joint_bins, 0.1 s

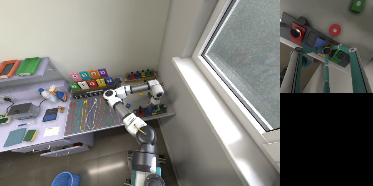R joints 87 37 97 123 -84 -94 2, -3 -542 43, 2 3 -100, -95 -30 -3, 28, tips 0 -19 198, 18 11 199, -18 11 199. Torso joints 266. Base. Head -84 56. Camera 80 -75 998, 6 -55 -83, -99 -11 0

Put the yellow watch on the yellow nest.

128 128 128 128 128 128 128 20 128 126 128 131 130 129 124 130 129 128 128 128 128 128 128
